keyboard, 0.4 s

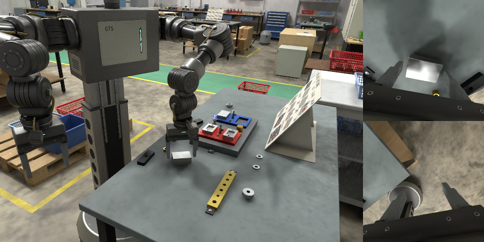R -342 421 569, 0 100 -1, -79 0 -61, 80. L 16 541 830, 0 100 0, -99 0 -17, 88. Base. Camera 1422, 1 44 90, 100 -3 0

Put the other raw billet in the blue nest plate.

L> f4 x40
